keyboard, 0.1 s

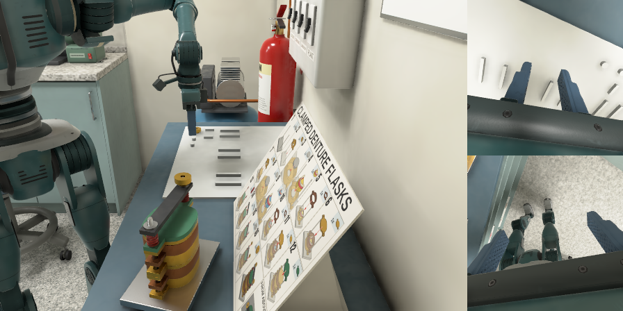R -446 122 488, 0 100 0, -76 0 -65, 110. L -119 385 984, -1 100 -1, -15 1 99, 38. Base. Camera 1347, 0 43 90, 100 0 0

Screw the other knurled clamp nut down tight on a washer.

L> a1 f6 w22 q5
